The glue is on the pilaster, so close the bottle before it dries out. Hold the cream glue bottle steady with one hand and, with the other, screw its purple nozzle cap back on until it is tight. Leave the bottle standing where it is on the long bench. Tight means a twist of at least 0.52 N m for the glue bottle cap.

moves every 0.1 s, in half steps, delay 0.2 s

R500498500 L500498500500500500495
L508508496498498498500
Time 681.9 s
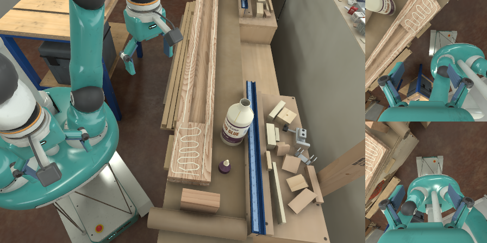C555 R443605298500600500421500438096e375570302 L484590357500600500421500439096e442568402

L524526489496492496487
L541546481496488492500
L555562472494484490491
L563570468492480488500
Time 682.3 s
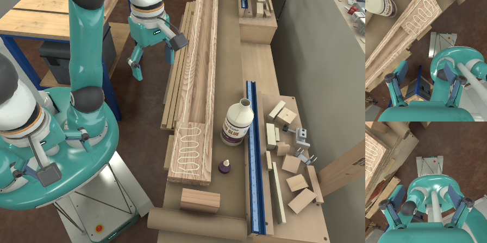C555 R443605298500600500421500438096e375570302 L486593356501600499423500437084e441568402

L567574468492480488487
L567576468492480488500
L567576466490480486492
L567576466490480486500
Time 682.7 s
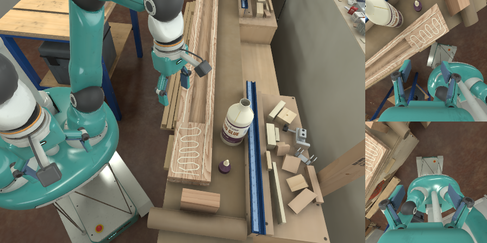C555 R443605298500600500421500438096e375570302 L501610348510599494433502426065e443568399

L567574466492482488500
L567576466494484490500
L567576468494486490500
L567576468494486490500
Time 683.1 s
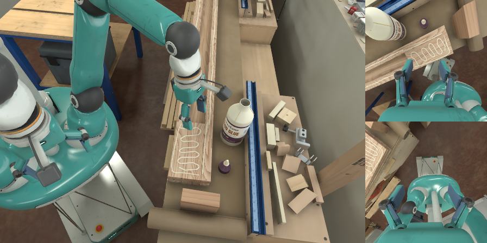C555 R443605298500600500421500438096e375570302 L515626341519598490444502417062e448568394

L567576466494486490500
L565574466494486490500
L563570468494486490500
L553558474494490492500
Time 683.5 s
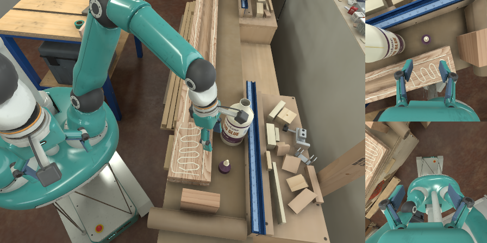C555 R443605298500600500421500438096e375570302 L527641334525596488452501412062e458571386

L539542483496492494500
L522522489
L508508496
hold
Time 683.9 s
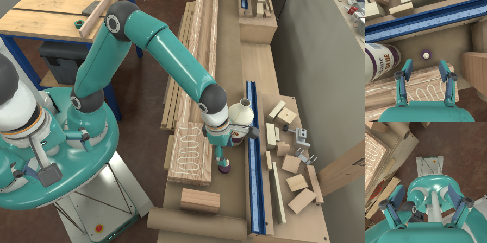C555 R443605298500600500421500438096e375570302 L539654329530594487460500409062e468576379

hold
hold
hold
hold
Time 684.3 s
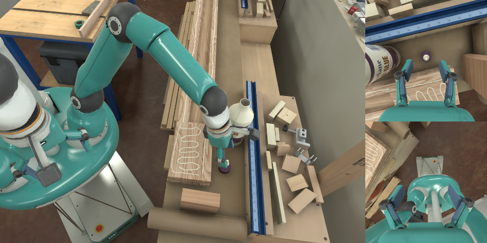C555 R443605298500600500421500438096e375570302 L540656328531594487460500408062e469577378

L498496500
L498494500
hold
hold
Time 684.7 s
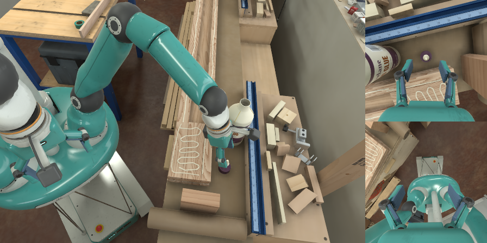C555 R443605298500600500421500438096e375570302 L540656328531594487460500408062e469577378

L500500500
L502516500
L506536498
L508556498
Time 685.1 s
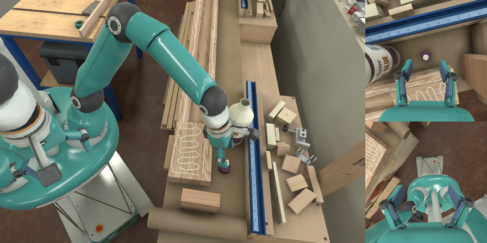C555 R443605298500600500421500438096e375570302 L540656328531594487460500408062e469577378

L510564496
L506558498
L502546500500500498489
L500532500
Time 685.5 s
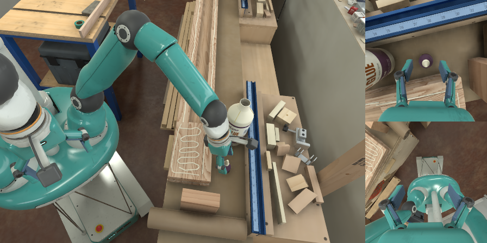C555 R443605298500600500421500438096e375570302 L542668327531594487460500408062e473580376

L498522500
L498512500
hold
hold
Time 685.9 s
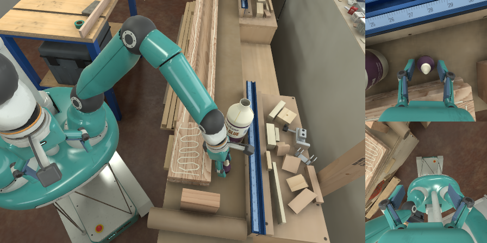C555 R443605298500600500421500438096e375570302 L542675327532594487460501408051e476582374

L500496502500500500485
hold
hold
hold
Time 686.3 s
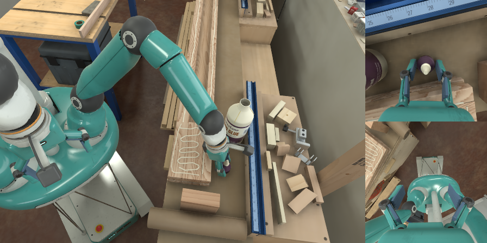C555 R443605298500600500421500438096e375570302 L542676327532594487460501408045e477583374

hold
hold
L500474500
L500446500
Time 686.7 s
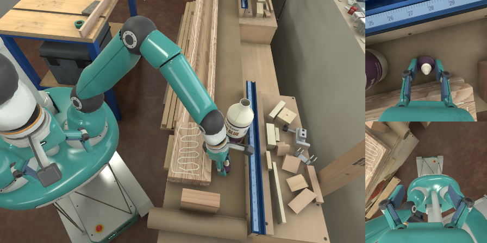C555 R443605298500600500421500438096e375570302 L542675327532594487460501408040e477583374

L498418502
L498404506
L504396514
L507394522
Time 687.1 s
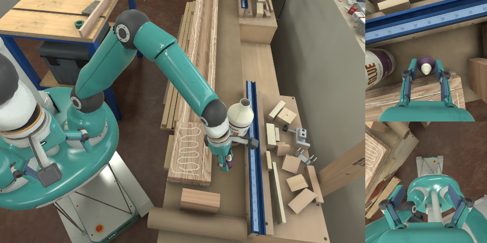C555 R443605298500600500421500438096e375570302 L542666327532594487460501408040e473580376

L509394528
L509396530
L509398532
L511400538
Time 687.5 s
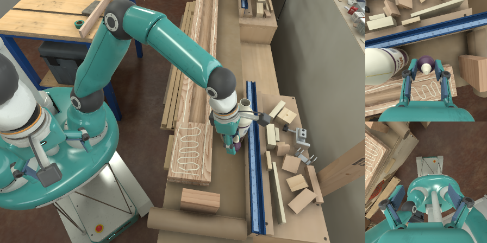C555 R443605298500600500421500438096e375570302 L543641332532594487460500408040e467576380

L518414553
L522434571
L527462585
L527484589
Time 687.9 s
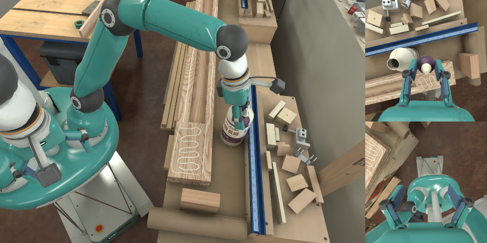C555 R443605298500600500421500438096e375570302 L546623340532594487460500408040e465574382

L522496571500498500500
L516498547
L509500524
hold
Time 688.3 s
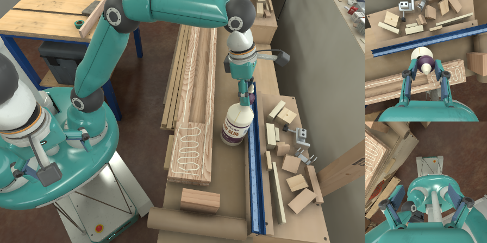C555 R443605298500600500421500438096e375570302 L552618358531594486460500408040e466575386

L500498502
hold
hold
hold
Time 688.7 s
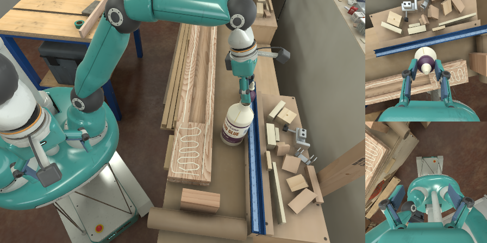C555 R443605298500600500421500438096e375570302 L553618360532594487461500408040e466575387

hold
L496506504496500492500
L492516506491500482500
L490518506491500478500
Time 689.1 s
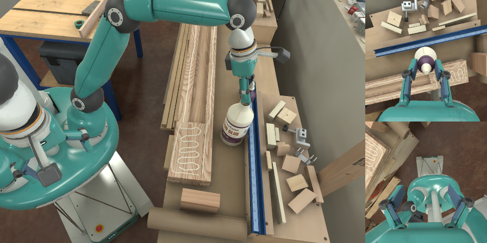C555 R443605298500600500421500438096e375570302 L553618360532594487461500408040e466575387

L490516504491500478500
L494512502493500484500
L498508500
L502504500
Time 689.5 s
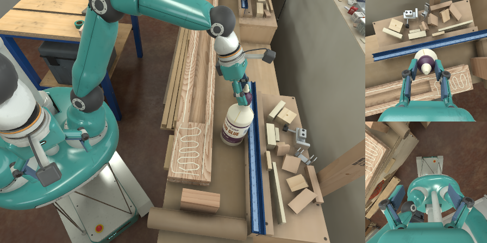C555 R443605298500600500421500438096e375570302 L551623361546587481461500408040e457571392

L504502498500500500500
L506500498
L506498498
L504500498502500504500
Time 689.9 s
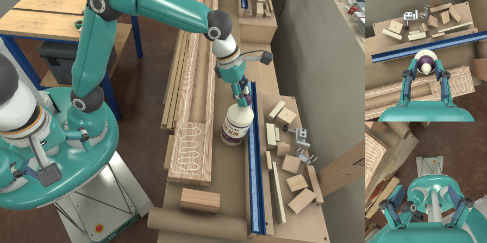C555 R443605298500600500421500438096e375570302 L552624361547586480461500408040e455571393

L502500500504500510500
L502502500506500514500
L502504500507500516500
hold
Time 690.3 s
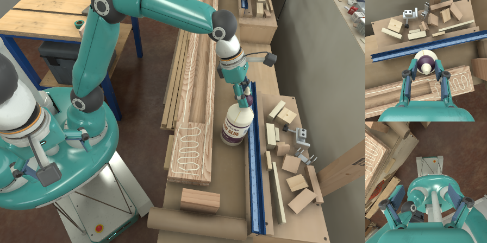C555 R443605298500600500421500438096e375570302 L552625360543588482461500408040e458572392

L500498500500500504500
hold
hold
L500504500502500506500
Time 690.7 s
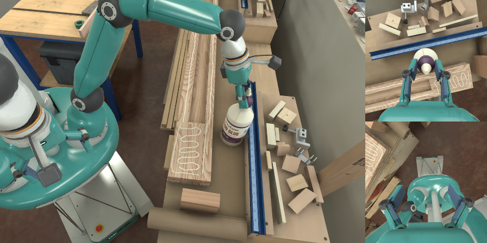C555 R443605298500600500421500438096e375570302 L553625360537591484461500408040e462573390

L500508500504500510500
L500508500504500508500
L500506500502500506511
hold
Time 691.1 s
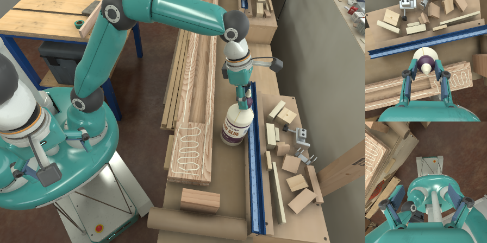C555 R443605298500600500421500438096e375570302 L553627360533593486461500408040e464574389

hold
L500498502
hold
hold
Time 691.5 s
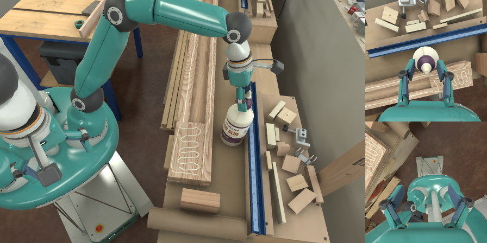C555 R443605298500600500421500438096e375570302 L553627360531594486461500408051e465575388

hold
L492500504498504494512
L486502508492510488533
L480504515485516482500
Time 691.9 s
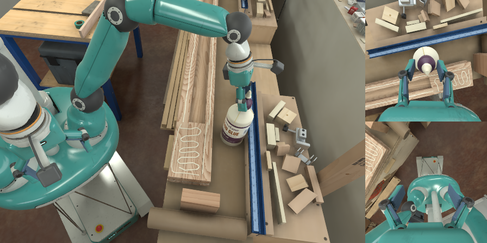C555 R443605298500600500421500438096e375570302 L553628360532594486460500408051e466575388

L479506517481518479540
L479510517481520477532
L482514515481520477500
L488520512481520477500
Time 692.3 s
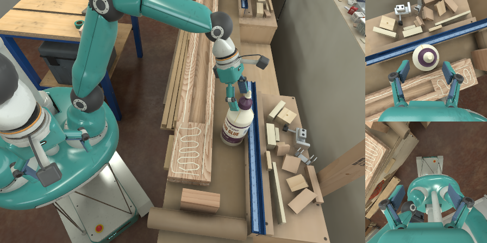C555 R443605298500600500421500438096e375570302 L549629363540588474451496413076e456571393

L494522512481520475500
L496524514481522475500
L496524514481522475500
L498524512481520475500
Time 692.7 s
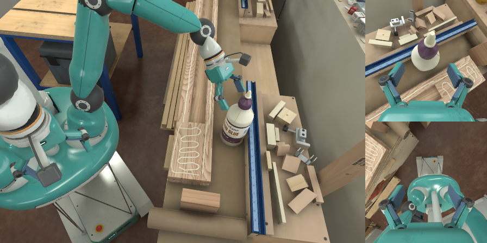C555 R443605298500600500421500438096e375570302 L547634366550573453437494423096e449569396

L498524510479520475500
L498522510481520475500
L500520512483518477500
L498514508485514482500
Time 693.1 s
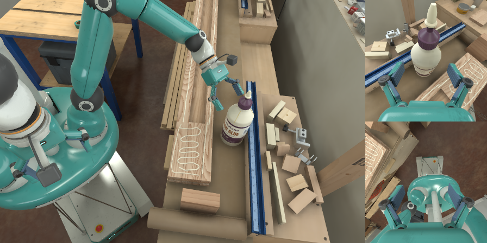C555 R443605298500600500421500438096e375570302 L546640368553555436425496434096e453571398

L498508506490510486500
hold
L500500500
hold
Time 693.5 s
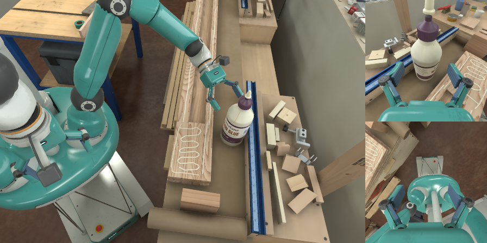C555 R443605298500600500421500438096e375570302 L546644370553542427419500441096e459574400

hold
hold
L510504488
L519512473
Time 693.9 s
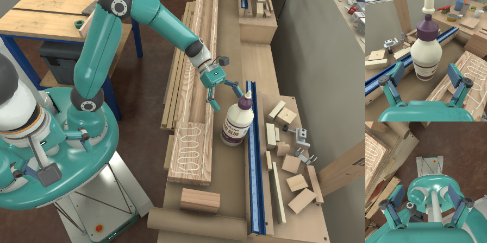C555 R443605298500600500421500438096e375570302 L546644370553542427419500441096e460575400

L527520461
L529522459
L525518465
L519512473
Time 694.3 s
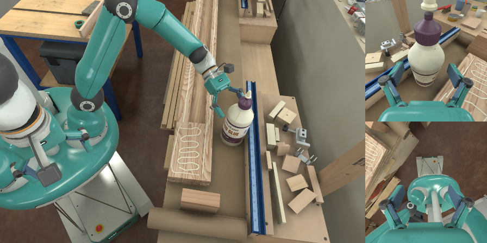C555 R443605298500600500421500438096e375570302 L550647364553543427419500441096e463576400

L515508479
L513508482
L508504490
hold
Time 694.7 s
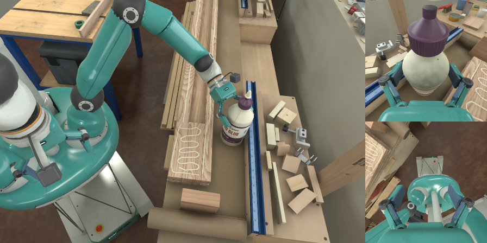C555 R443605298500600500421500438096e375570302 L555650358553543427419500441096e468579399

hold
L498498502500500500476
L500498500
L500498500
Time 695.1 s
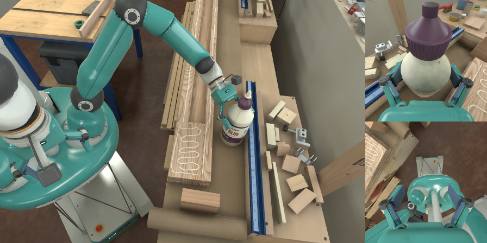C555 R443605298500600500421500438096e375570302 L555651357553543427419500441096e469580399

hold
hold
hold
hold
